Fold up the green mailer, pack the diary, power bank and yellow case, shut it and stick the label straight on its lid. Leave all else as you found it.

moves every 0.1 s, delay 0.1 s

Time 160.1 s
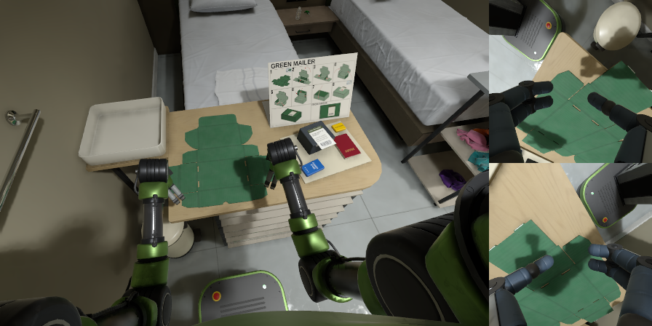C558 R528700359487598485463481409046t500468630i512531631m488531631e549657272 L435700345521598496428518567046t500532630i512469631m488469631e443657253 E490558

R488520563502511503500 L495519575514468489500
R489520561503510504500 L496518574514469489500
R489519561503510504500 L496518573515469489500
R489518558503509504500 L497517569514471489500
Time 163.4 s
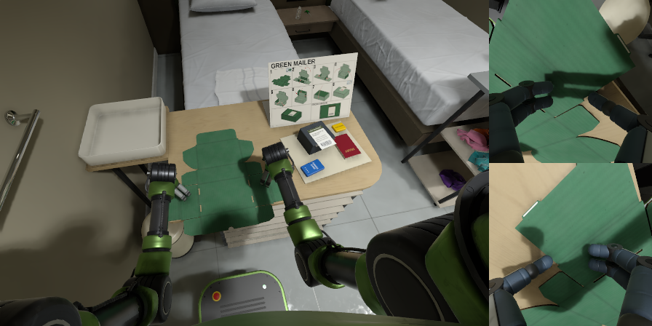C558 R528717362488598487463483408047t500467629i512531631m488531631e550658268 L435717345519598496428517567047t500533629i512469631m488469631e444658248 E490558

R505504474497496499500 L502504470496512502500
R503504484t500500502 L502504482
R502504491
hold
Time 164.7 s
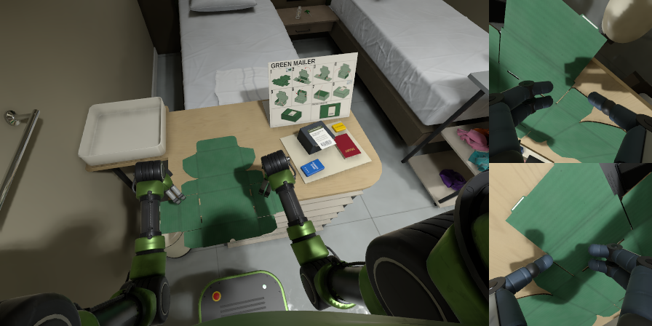C558 R522709346483598488451481415047t500467631i512531631m488531631e553659254 L434709347541591490441534573046t500532630i512469631m488469631e439656258 E490558

R463499434514535507500t500500499 L490491554510484456500
R464503435518534508500 L492497552511480457500
R467508438521531510500 L493503549512476460500
R470512442523528511500 L495506546511474463500
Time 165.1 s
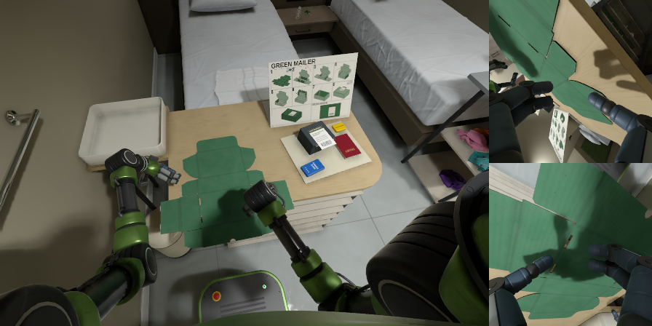C558 R511709328476597509425487435046t500468630i512531631m488531631e563657243 L432705364577564506451553569046t500532630i512469631m488469631e431652269 E490558

R477516455520521510500 L496507535509478472500
R485520470514513508500 L498506523506484482500
R492523484507506505500 L499504511503491491500
R497524492 L502502505
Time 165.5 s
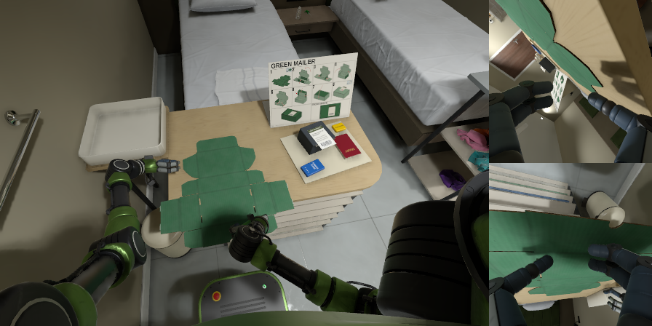C558 R501714312472587540411491456047t500468629i512531631m488531631e578655243 L431707379589530533455563563046t500532629i512469631m488469631e424647277 E490558

R499519497 L514501503
L529500505
L542500507
R501500499 L546499508
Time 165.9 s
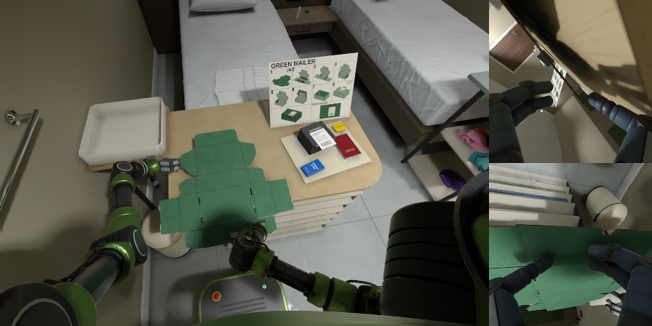C558 R501720311471587541410491457047t500468629i512531631m488531631e578655243 L436707381589528535455564562046t500532629i512469631m488469631e428648277 E490558

R501488499 L536497505
R500474501501501501500 L521495501
R495472516506503504500 L508494500
R489479534511506507500
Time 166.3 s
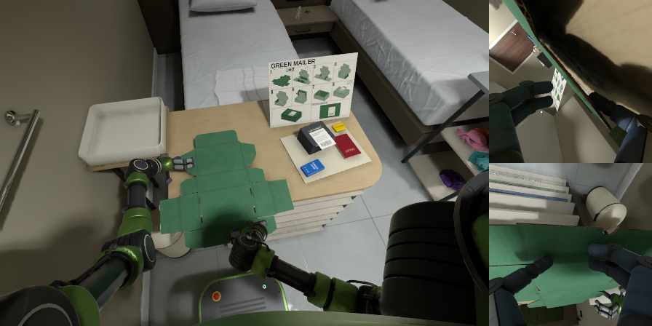C558 R500715311471586541410490457046t500468629i512531631m488531631e578655243 L447706382589529535455564562046t500533629i512469631m488469631e431649275 E490558

R485489549516508509500
R483494555518509510500 L500499499
R485501549516508510500
R488509539513506508500 Lt500499500
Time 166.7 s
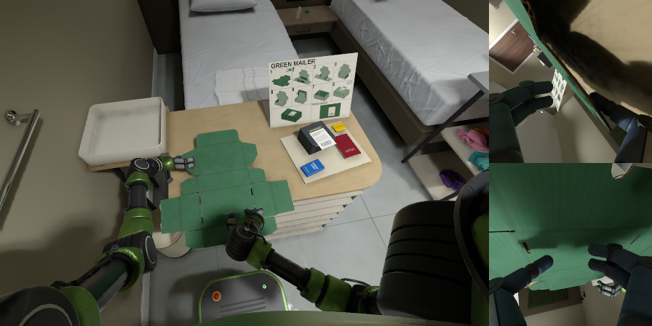C558 R496711328467575558408488463046t500468629i512531631m488531631e570657245 L447706383589528535455564562046t500533629i512469631m488469631e432649275 E490558

R493517524509504505500
R497520511
R499517503
hold
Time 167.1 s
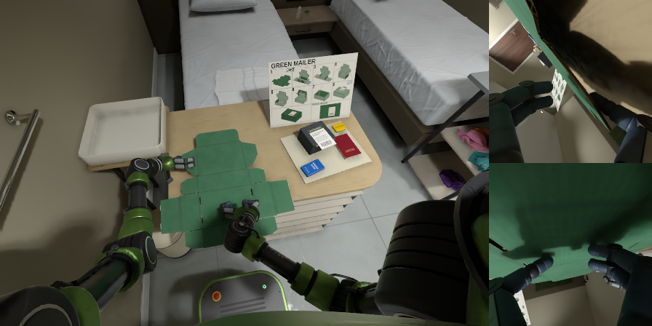C558 R493715336466567566407486466046t500469629i512531631m488531631e566657247 L447706382589528535455564562046t500532630i512469631m488469631e432650275 E490558

hold
Rt500499502
hold
Ri500499501
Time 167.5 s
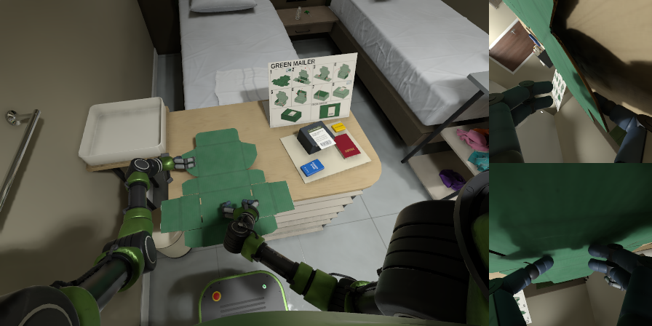C558 R493716337466566567407487466046t500469628i512532630m488531631e566658247 L447706383589528535455564562046t500532630i512469631m488469631e431649275 E490558

Rt500498503 L501492497499501500500
L504475491497505499500
L507459484495509499500
Rt500498503 L508450476493511498500
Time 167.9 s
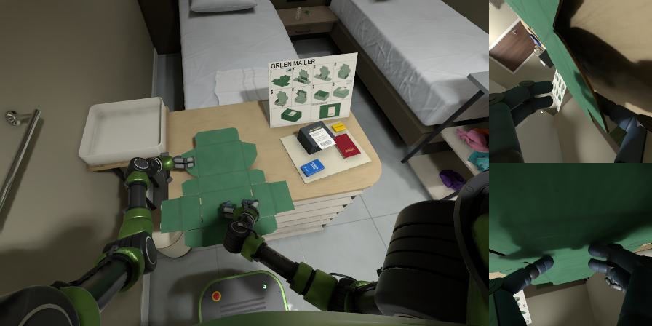C558 R493716337467566567407487467046t500469628i512531630m488531631e566658247 L447703382590529533456565562047t500533630i512469631m488469631e432650274 E490558

L508450469492511498500
Rt500498503 L507453463491511497500
L507457459491511497500t500498499
L507462454491511496500
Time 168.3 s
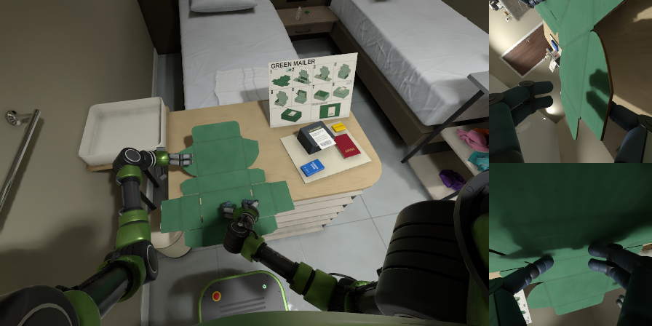C558 R493716337467566567407487467046t500469629i512531630m488531631e566658248 L450685371594529519466572561047t500533630i512469631m488469631e433653268 E490558

Ri500499501 L508468451492510496500
Rt500497504 L509476447494509497500t500498500
L510484444495509498500
L510493442496508499500
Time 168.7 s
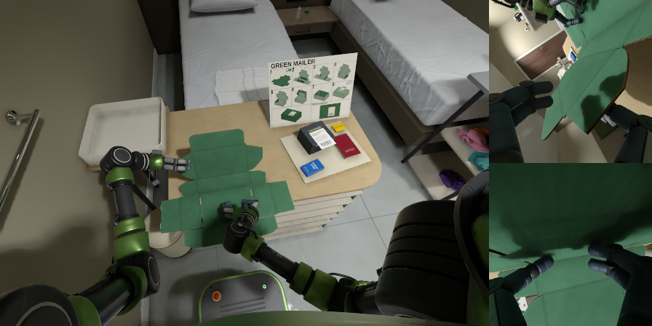C558 R493716337467566567407487467046t500469629i512531631m488531631e566658248 L453675354596527506474578557046t500533629i512469631m488469631e436656259 E490558

L510500441497508499500t500498500
Rt500496503 L510508442497507499500
L509515444497507499500
Ri500499500 L509522446496507500500
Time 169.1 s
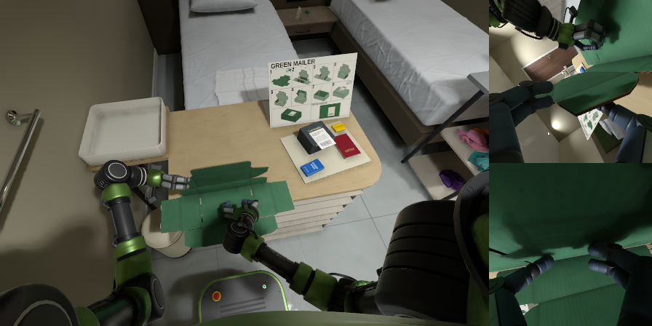C558 R493715337467566567407487467046t500468630i512531631m488531631e565658248 L456675334596527497479580557045t500531630i512469631m488469631e440658246 E490558

L507523454496507500500
L505517471
Rt500496502 L501504494499502500500t500500499
L496487524501497500500
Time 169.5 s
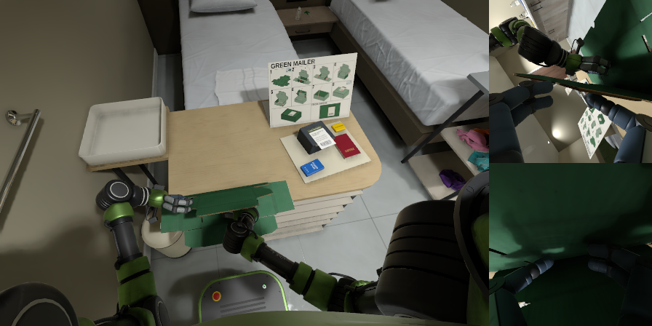C558 R493715337467566567407487467046t500468630i512531631m488531631e565658248 L458682320596526490483582555045t500531630i512469631m488469631e444659239 E490558

L493477547503494500500
R501509500i500500499 L490475564504493500500t500501500
L489483570504492500500t500502501
L488493573504492500500
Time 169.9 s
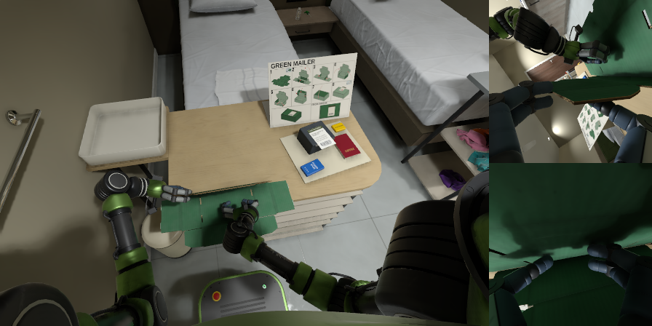C558 R493715337467566567407487467046t500468629i512531631m488531631e565658248 L456675335596527497480580556045t500531629i512469631m488469631e438658251 E490558

L488505572504491501500
L489516570506490502500
L485524563507489502500
R501507499 L473527548508490503500
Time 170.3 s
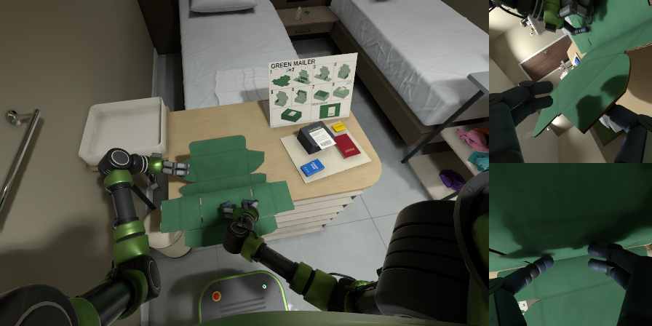C558 R493716337467566567407488467046t500468629i512531630m488531631e566658248 L452677359596527507474577558046t500532630i512469631m488469631e433653266 E490558

R501504499498500501500t500495503i500500501 L459525529506492503500
R502497498497501500500 L447519509503495504500
R504492501493500495500 L449518492497500509500
R507491508484496485500 L469526477489506520500
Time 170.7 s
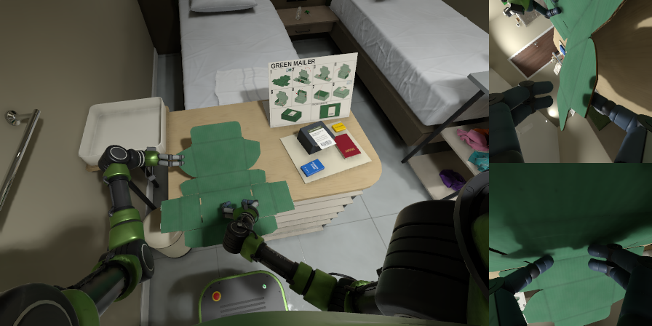C558 R493715336468568566406488467047t500467631i512531631m488531631e565658247 L438685368594529516467573560046t500532630i512469631m488469631e428650271 E490558

R510491516476491477500t500499500 L492538467483511532500
R511494521469487473500t500503498 L507546463480513540500
R512496524465485473500 L513550461480513544500
R512497525463482475500t500503498 L514551461481512545500
